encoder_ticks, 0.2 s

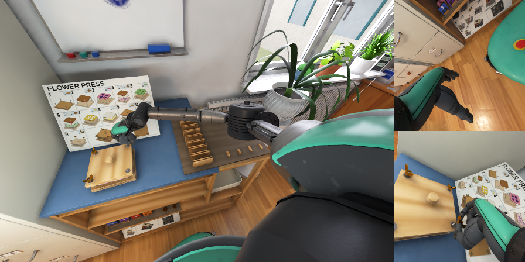R joints 65 27 -77 78 58 -42 6, 589 -11 879, 12 3 -99, 69 72 10, 2, tips 18 34 106, 18 57 108, 6 45 63, -10 43 57, -22 42 51. L joints -15 39 -54 57 -44 -21 100, 50 374 457, -34 19 -92, -94 -2 34, 96, tips 15 12 123, 21 -106 124, 4 -106 125, -13 -107 122, -28 -104 102. Torso joints 311. Base. Head -33 43. Camera 96 -45 1368, 58 -40 -72, -54 -84 3
2788,2357,1173,2932,2708,1575,2111,2,18,34,106,18,57,108,6,45,63,-10,43,57,-22,42,51,1874,2492,1437,2701,1553,1810,3181,96,15,12,123,21,-106,124,4,-106,125,-13,-107,122,-28,-104,102,311,0,0,2048,1676,2534

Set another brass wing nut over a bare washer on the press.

2783,2355,1172,2930,2702,1581,2112,0,19,38,104,20,52,105,6,45,63,-10,44,56,-22,42,52,1874,2492,1437,2701,1553,1810,3181,96,15,12,123,21,-106,124,4,-106,125,-13,-107,122,-28,-104,102,311,0,0,2048,1676,2534
